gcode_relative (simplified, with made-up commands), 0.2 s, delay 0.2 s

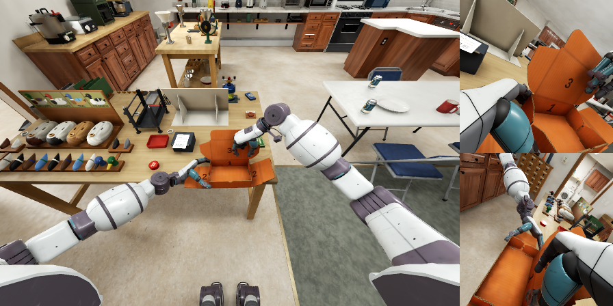R 599 -65 959, 0 0 -100, 8 100 0, 22, tips 21 29 153, 22 87 155, 8 54 93. L 565 99 835, -7 -91 -41, -100 9 -2, 119, tips 24 20 148, 31 -135 148, 8 -134 154. Base. Head 0 50. Camera 118 0 1534, 64 0 -77, 0 -100 0

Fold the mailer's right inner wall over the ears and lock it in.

T1 G91 G1 X28.9 Y3.0 Z-3.6 A0.0 B0.0 C0.0 S21.1
